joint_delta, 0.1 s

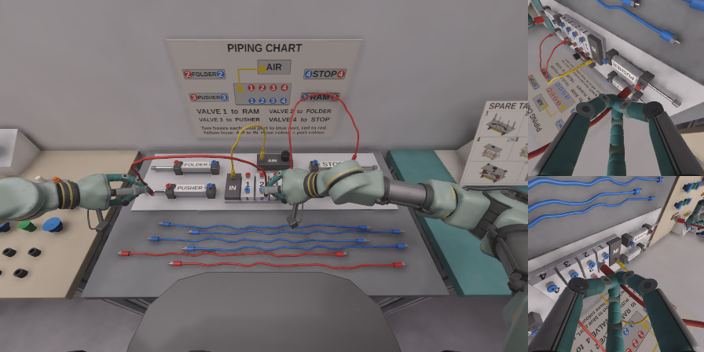R joints 58 41 -79 123 56 -55 48, 476 -11 166, 42 65 -64, 39 51 77, 0, tips 0 -4 143, 6 2 147, -8 1 146. L joints 64 82 -92 109 130 -21 -50, 478 344 165, 57 -58 -59, -43 41 -81, 0, tips 0 4 143, 7 -1 148, -7 -1 148. Torso joints 459. Base. Head 0 50. Camera 101 2 670, 64 0 -77, 0 -100 0

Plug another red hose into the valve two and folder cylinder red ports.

R527461487386543565413537t500520486i465481467m534484468 L537401490377539464495543t500480486i462518465m538520464
